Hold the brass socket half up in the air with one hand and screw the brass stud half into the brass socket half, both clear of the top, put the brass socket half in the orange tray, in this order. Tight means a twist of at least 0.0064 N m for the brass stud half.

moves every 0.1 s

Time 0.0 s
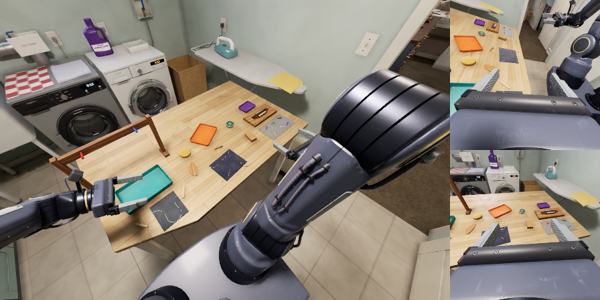C551 R558614358457529585586487549110e544533286 L433625311585531542550475417110e394550235

R500499499 L500499499500500500460
L506503503497500503460
L515508509493499507460
R501500499 L527513517489498511500
L536518523486497513460
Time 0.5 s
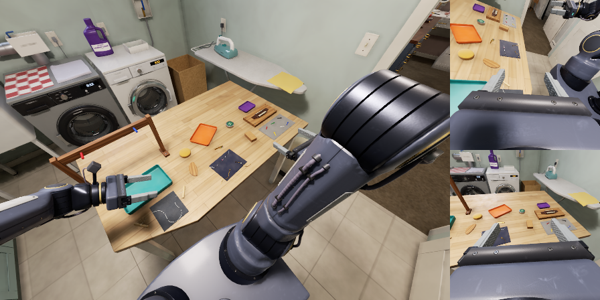C551 R558614358457530585586487549110e544533286 L441630317581545539554471421078e398548238

L542521527486497514460
L542521528486496514500
L542520528486496514500
L542520528487495515500
L542520528488495515500
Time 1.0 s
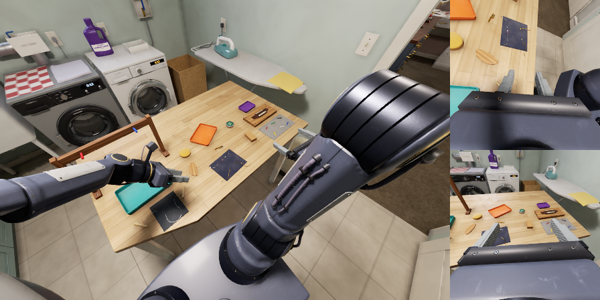C551 R558614358457530585586487549110e544533286 L463641331564572529567468433045e413546256

L542520527488495515500
L542520527487494515500
L542519528488494515500
L541519527489494516500
L541519527489493516500
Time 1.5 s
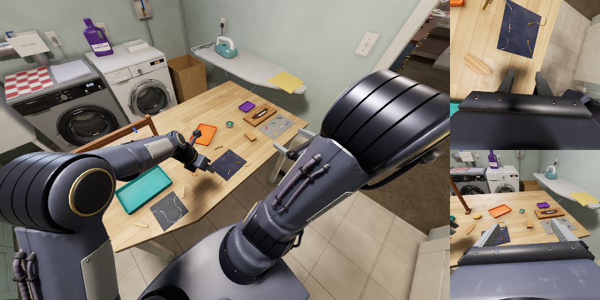C551 R558614358457530585587487549110e544533285 L484651346539591516581475446045e446550273

L540519527489493516500
L539519527490493516500
L536523525491493515500
L532528522492493515500
L524529516493494514500
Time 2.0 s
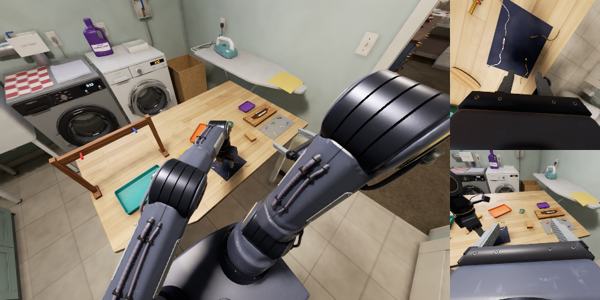C551 R558614358457530585586487549110e543533285 L503664359510599501591491460045e476575286

L513523508494495511500e529554512
L502518504496495509500e529548503
L502515500497497507500e525543499
L503514498e516530499
L502510499
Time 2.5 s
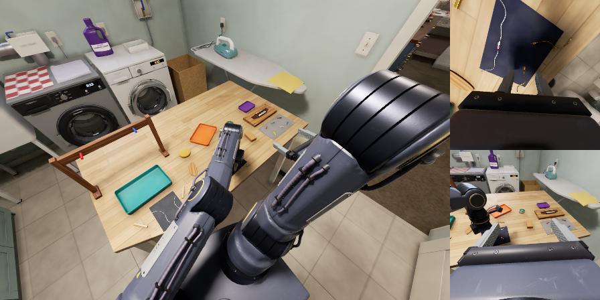C551 R558614358457530585586487549110e543533285 L505673361498600495594500466045e489598289

hold
hold
hold
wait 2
L499499498
hold
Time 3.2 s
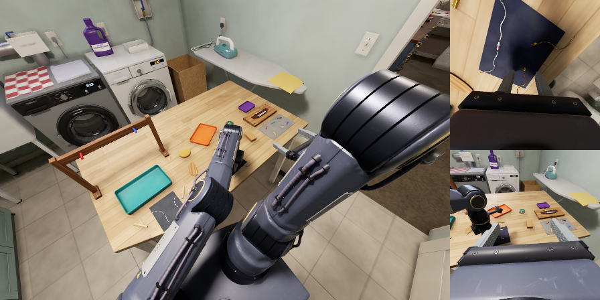C551 R558614358456530585586487549110e543533285 L505674361498600495594500466045e489599289

L499498498
hold
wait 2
L500500498500501500481
L499502497
L499504497
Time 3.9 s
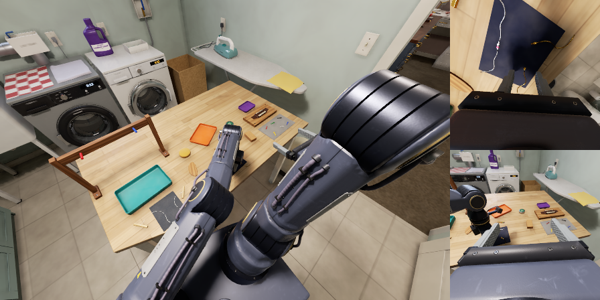C551 R558614358456530585586487549110e543533285 L505674360498600495594500465045e490598288

L499504498500501500500
L499504497
L499504497501501500500
L499504497501501500500
L500503498
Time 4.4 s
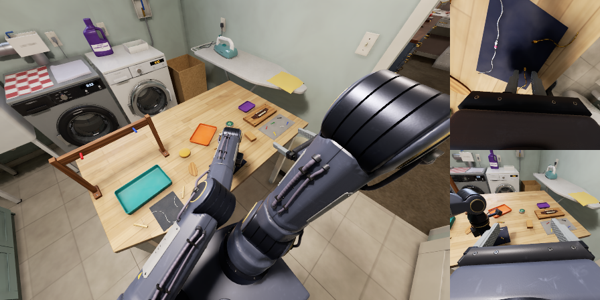C551 R558614358456530585586487549110e543533285 L505677360498600495593500464026e491598288

L499503499
L500502499
L499502499
L500501499
L500501499
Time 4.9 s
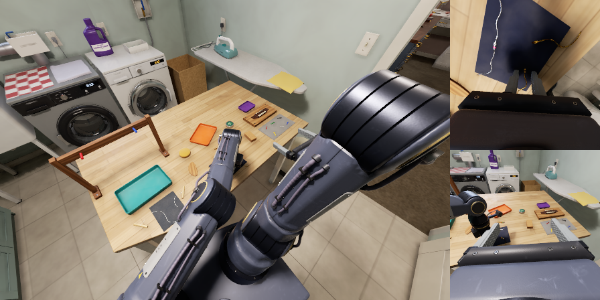C551 R558614358456530585586487549110e543533285 L504678360498600495593500463026e491599288

L500501499
L499501499
L499501499
L500501498
L500501498
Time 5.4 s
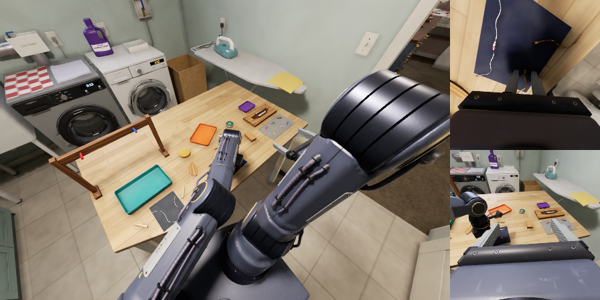C551 R558614358456530585586487549110e543533285 L504679360498600495593500463026e491600288

L500501499
hold
L500499499
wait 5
L499499499500500500490
hold
hold
L500499499
hold
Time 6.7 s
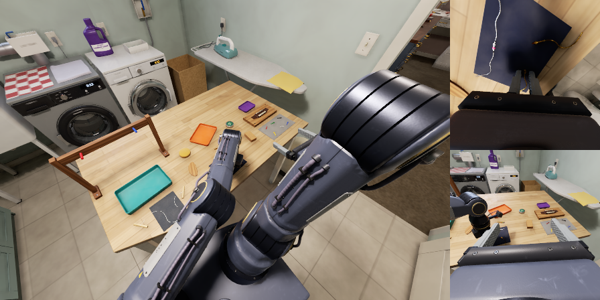C551 R558614358456530585586487549110e543533285 L505679360498600495593500463016e491600288

hold
hold
hold
L500500499500500500484
hold
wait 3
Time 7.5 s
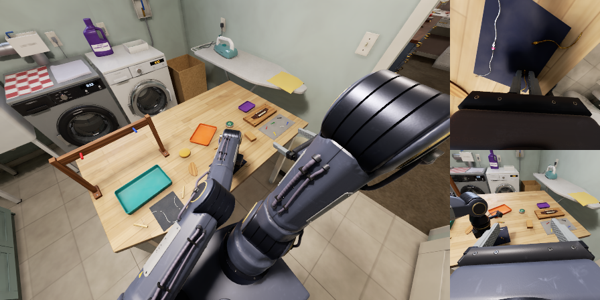C551 R558614358456530585586487549110e543533285 L505679360498600495593500463006e491600288

L499499499
hold
hold
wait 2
R491508502498496498460 L499494499
R483518505496492496460 L499487499500501499500
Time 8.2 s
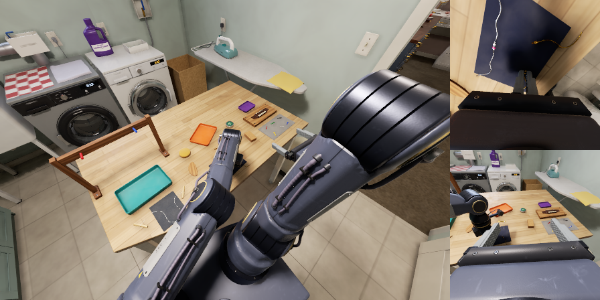C551 R557615358455531584586487550110e544533286 L504679360498600495593500463004e490600288

R477525508494489495460 L499476500500504495500
R477526509494488494500 L499470500500508490500
R476527508494488494460 L500472500500510486500
R475527508494488494460 L500478500500511484500
R475527508494487494460 L500483500501512483500
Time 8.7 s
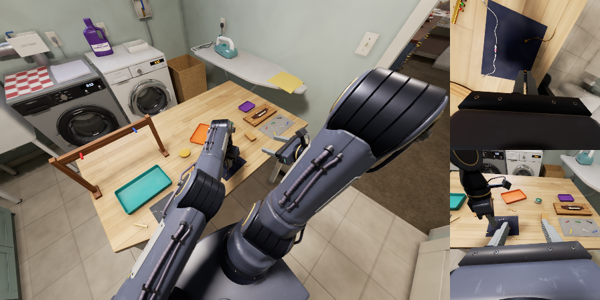C551 R543631364441545567570486570070e550536294 L504666360518598494584481449004e485589288

R476527508494487495462 L500483500502512483500
R477527508495487495500 L500483500503511483500
R476527508495487495500 L499483500503510483500
R476526508495487496500 L498483500504510483500
R476526507495487496500 L498483501505511483500
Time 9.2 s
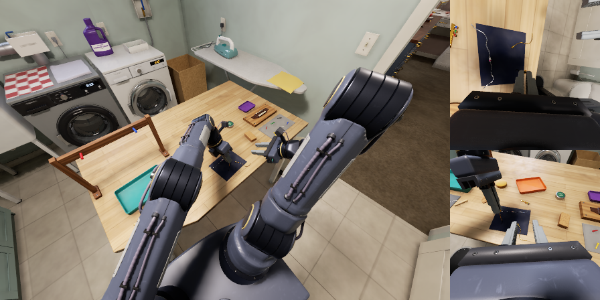C551 R531645368432556547550488586032e556542307 L504657361546589494563462432004e473581290

R477526507495487496500 L497483501506511483500
R477526507495487496500 L496483501506510484500
R477528507495486496500 L495483501506509483500
R478528506495486497500 L495484501507509483500e478501506
R480528505495486497500 L494484502508508483500
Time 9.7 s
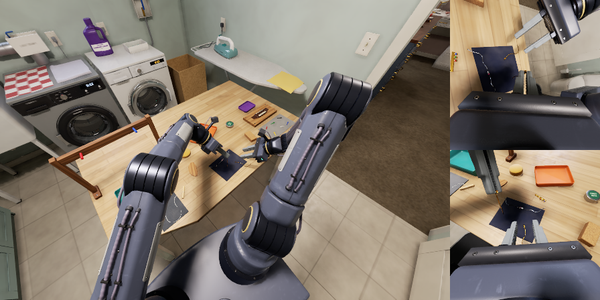C551 R519660372427564524526495596032e557551323 L502649363569572493538456419004e461578293

R482528503495487497500 L494484502508508484500
R484528501496487498500 L493485502508508483500
R487526500497489499500 L491485502509507483500
R491520499498493499500 L487482504509506484500
R495512499 L483480505508505487500
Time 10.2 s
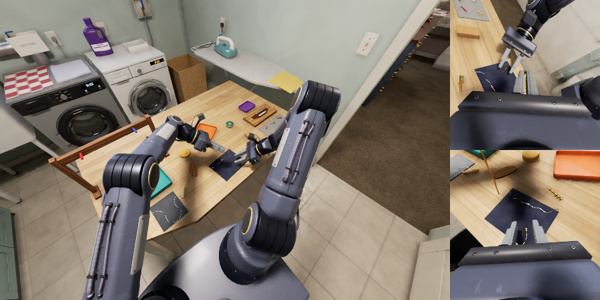C551 R513672373426567506508500600032e555562336 L498642364585553493517461410004e448581296

R498505499 L487486503505503492500
hold
hold
hold
L500499499
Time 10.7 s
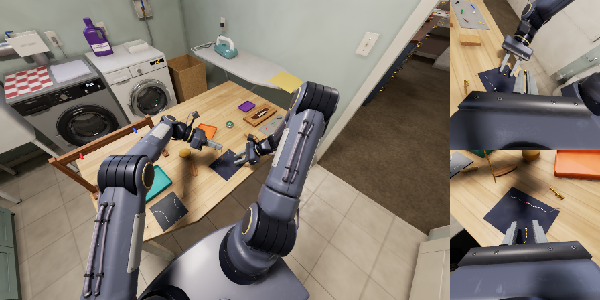C551 R513674374426567506508500600032e555563337 L495639366588547493512464408004e444582297

hold
R499499498
R499498497
hold
hold
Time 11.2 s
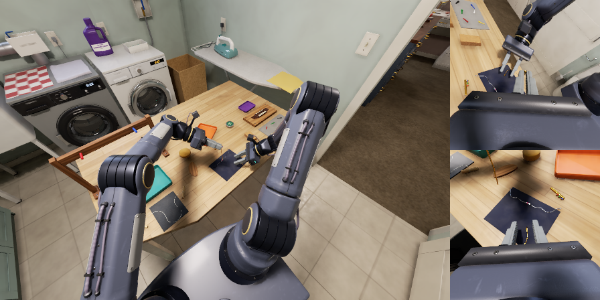C551 R512674373426567506508500600032e555563337 L495639366588547493512464408004e444582297

hold
hold
R500499499
hold
hold
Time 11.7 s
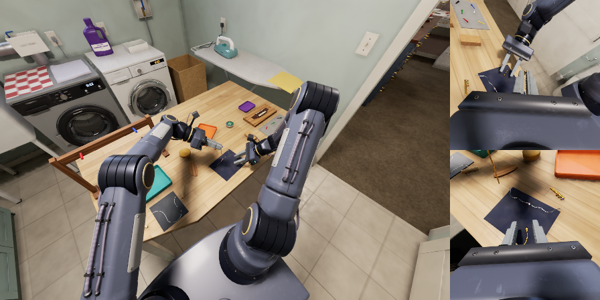C551 R512674373426567506508500600032e555563337 L495639366588547493512464408004e444582297

hold
hold
hold
hold
hold
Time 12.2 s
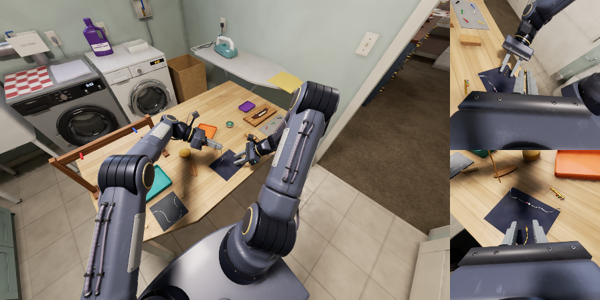C551 R512674373426567506508500600032e555563337 L495639366588547493512464408004e444582297

hold
hold
hold
hold
hold
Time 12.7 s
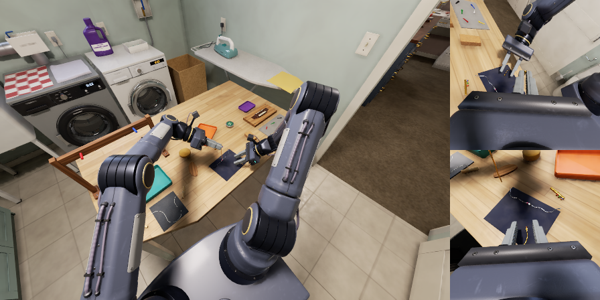C551 R512674373426567506508500600032e555563337 L495639366588547493512464408004e444582297

hold
hold
hold
hold
hold
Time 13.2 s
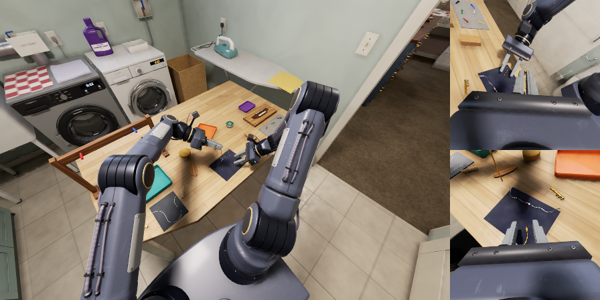C551 R512674373426567506508500600032e555563337 L495639366588547493512464408004e444582297

hold
hold
hold
hold
R500500499500501500494
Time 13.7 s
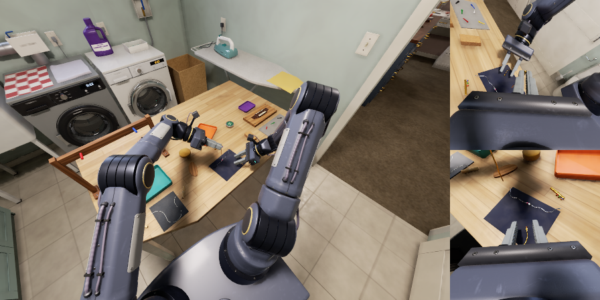C551 R512674373426567506508500600032e555563337 L495639366588547493512464408004e444582297

R500502500
R500504500500501500500
R501504500500501500500
R501503500
R500503500
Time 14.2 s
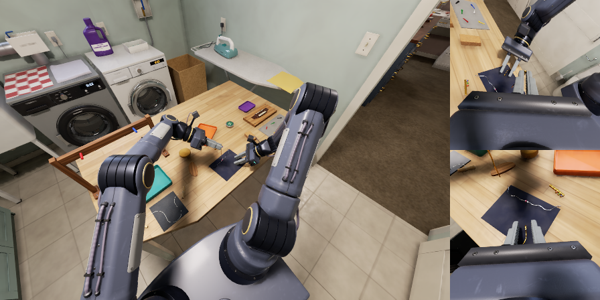C551 R513676374426567507510500600026e555564338 L495639366588547493512464408004e444582297

R500503499
hold
R500501498
hold
R499501499
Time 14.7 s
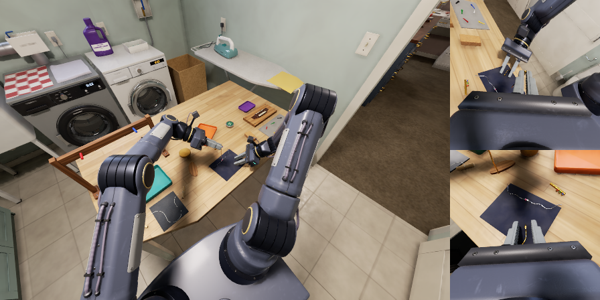C551 R513677374426567507510500600026e556565339 L495639366588547493512464408004e444582297

hold
R500501499
hold
R500499499
hold
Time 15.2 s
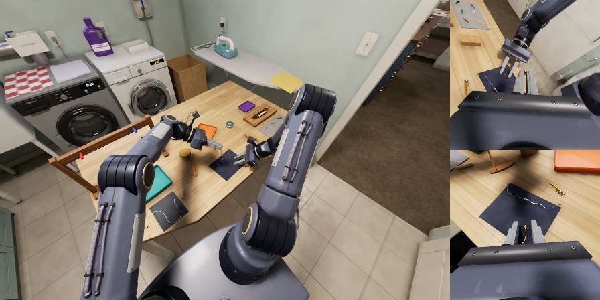C551 R513678374426567507510500600026e556566339 L495639366588547493512464408004e444582297

hold
hold
hold
hold
hold
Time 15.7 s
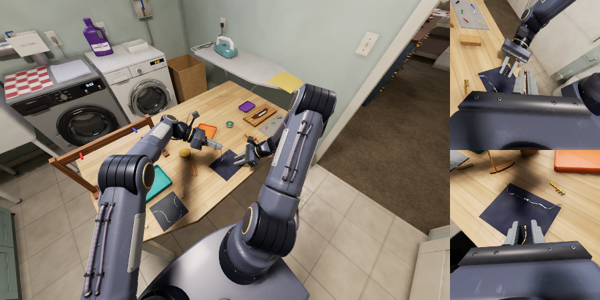C551 R513678374426567507510500600026e556566339 L495639366588547493512464408004e444582297

hold
R500499498500500500490
R499499499
hold
R498499499
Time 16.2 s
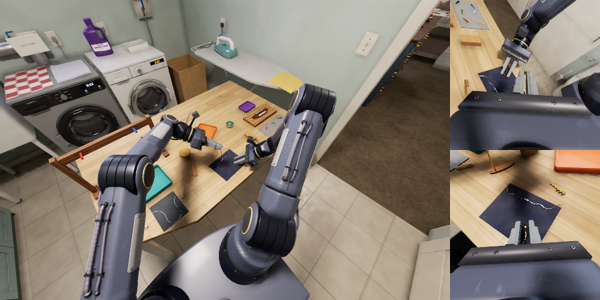C551 R512678374426567507510500600016e555566339 L495639366588547493512464408004e444582297

hold
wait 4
R500499499500501500484
hold
hold
hold
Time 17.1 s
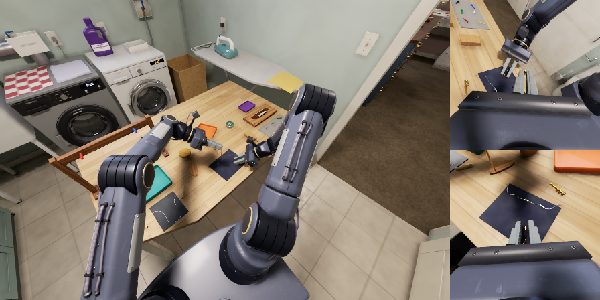C551 R512678374426567508511501599015e555566339 L495639366588547493512464408004e444582297

hold
hold
hold
hold
hold
R500494499
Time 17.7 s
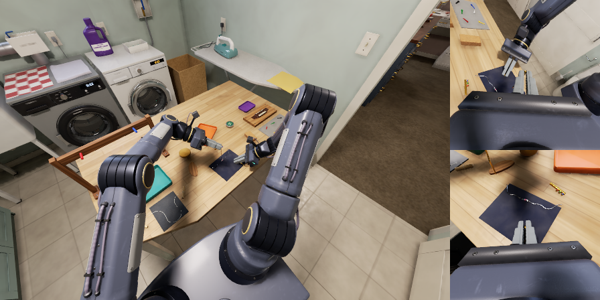C551 R512677374426567508511501599004e555566339 L495639366588547493512464408004e444582297

R499487498501499500500
R498476498505495500500
R497470498509490501500
R497474498511487501500
R498484497512486502500
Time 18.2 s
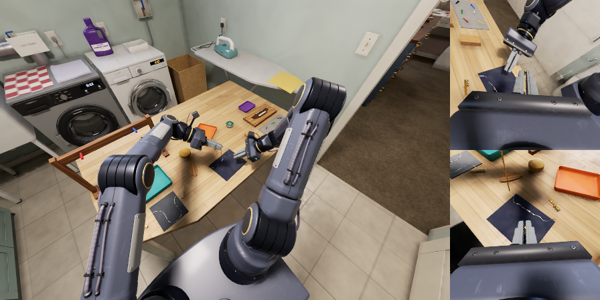C551 R511666374425565506497488599004e555559333 L495639366588547493512464408004e444582297

R498490498513485502500
R499491498513485502500
R499491498513486502500
R498490498514486502500
R498490498514486502500
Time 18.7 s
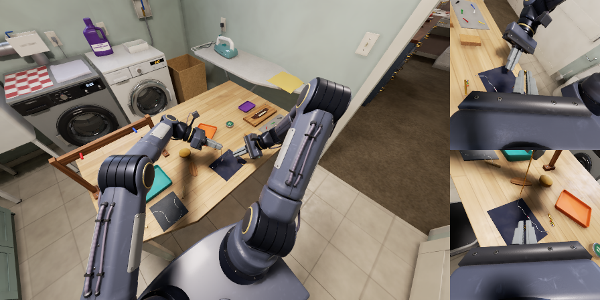C551 R511662373422562501473464589004e556558332 L495639366588547493512464408004e444582297

R499490498514486503500
R499491498514486503500
R499491498514486503500
R498491498514487503500
R498490498514487504500
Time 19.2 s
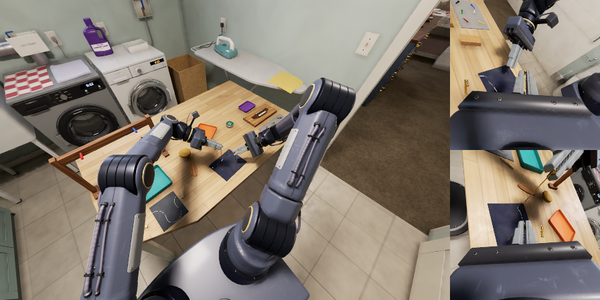C551 R510658373419559496457445571004e558558331 L495639366588547493512464408004e444582297

R499490498514487504500
R498490498514487504500
R498491498515487504500
R498491498515487504500
R499491498515488504500
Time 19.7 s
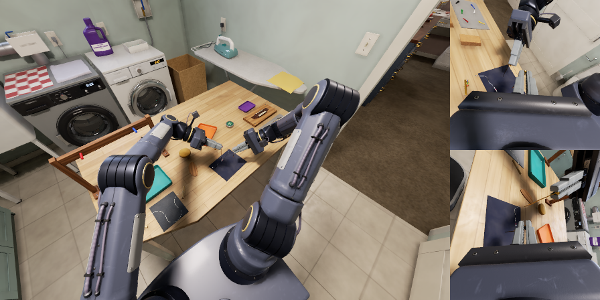C551 R509653372416554491447425539004e560558330 L495639366588547493512464408004e444582297

R499490498514488504500
R498490498514488504500
R498490498515488505500
R498491498515488505500
R498491498515488505500
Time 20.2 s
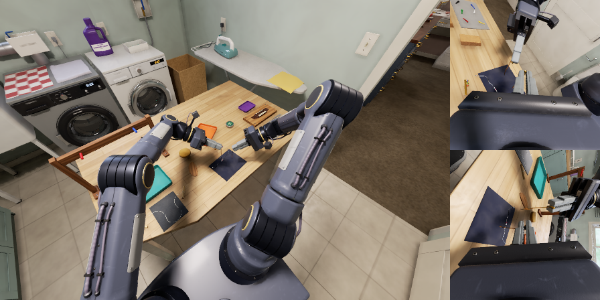C551 R509649372414550487449414506004e561559329 L495639366588547493512464408004e444582297

R498490498515488505500
R498490498515489506500
R498490498515489506500
R498491499515489506500
R498491499515489506500
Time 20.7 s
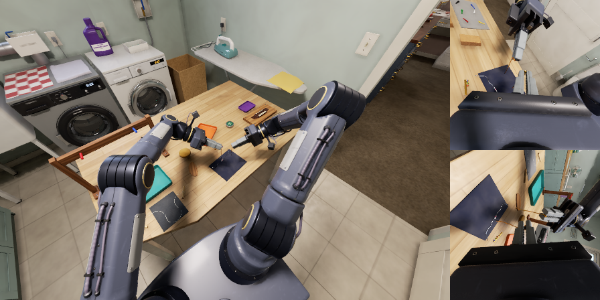C551 R508644372413545482460412473004e563559329 L495639366588547493512464408004e444582297

R498491498515490506500
R498490498516490506500
R498490498516490506500
R498491498515490506500
R498491498515490507500
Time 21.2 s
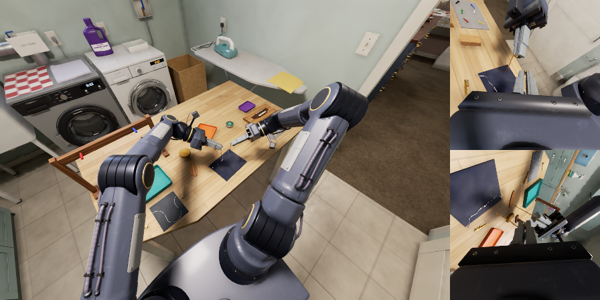C551 R507640371412542478475420446004e564560329 L495639366588547493512464408004e444582297

R497490498516490507500
R497490498516490507500
R497490498516491508500
R496492498515491508500
R495492497515491508500
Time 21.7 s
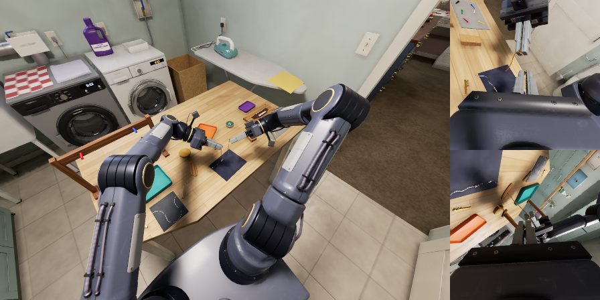C551 R505635371411536473499438421004e566561329 L495639366588547493512464408004e444582297

R495492497516491508500
R495493496516492508500
R493495495515492507500
R488499493514492507500
R484502492513493507500
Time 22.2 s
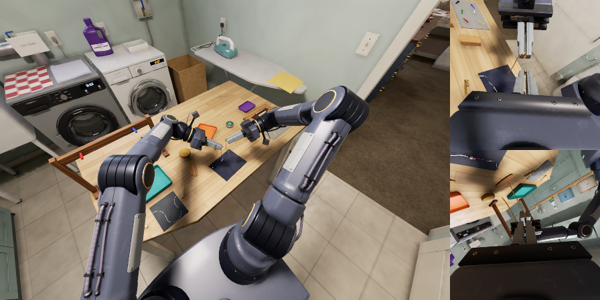C551 R501634369410532469518463409004e567563329 L495639366588547493512464408004e444582297

R487504492508496504500
R491504494
hold
hold
hold
